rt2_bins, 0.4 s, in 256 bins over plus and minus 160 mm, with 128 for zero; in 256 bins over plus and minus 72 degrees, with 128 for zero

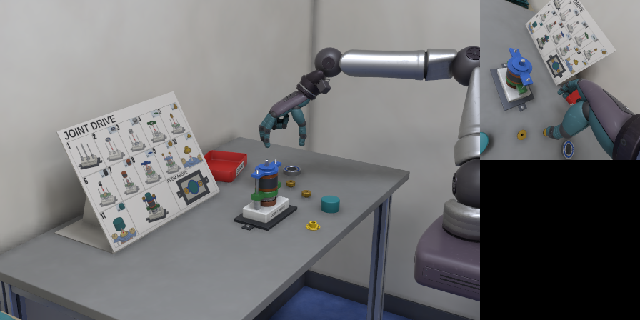R 584 -64 153, 0 -1 -100, 82 57 0, 75, tips 15 2 124, 24 92 125, 7 92 125, -10 40 66, -21 39 60. Base. Camera -253 1469 749, 50 -79 -35, -84 -54 0

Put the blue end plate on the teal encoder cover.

0 115 194 143 128 128 128 55 128 128 128 128 128 128 128 128 128 128 128 128 128 128 128 128 128 128
